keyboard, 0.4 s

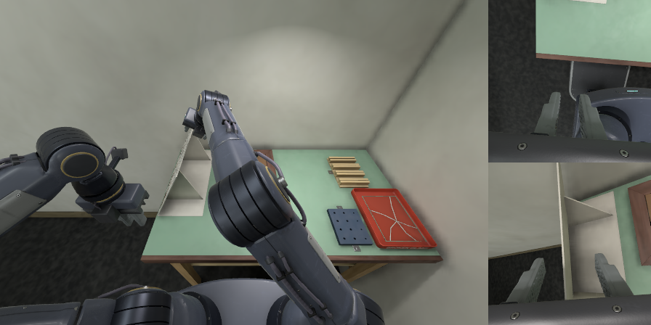R -175 402 544, -43 75 50, 87 50 0, 60. L -266 417 205, 1 100 0, 100 -1 0, 22. Base. Head 0 46. Camera 1573, 0 72 70, 100 0 0

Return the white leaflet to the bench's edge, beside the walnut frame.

R> d2 L> d2 B -1 13 -0.1
